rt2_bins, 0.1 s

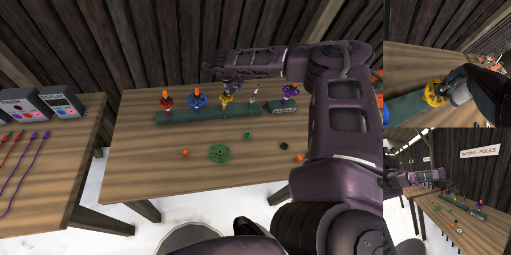R 560 -347 137, 0 0 -100, 40 -92 0, 9, tips 3 30 102, 20 54 105, 5 48 104, -8 36 47, -18 35 43. Base. Camera 119 -30 562, 58 -20 -79, -33 -95 0

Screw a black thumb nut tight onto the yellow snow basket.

0 128 128 128 128 128 128 255 128 128 128 128 127 128 128 127 128 128 128 128 128 128 128 128 128 128
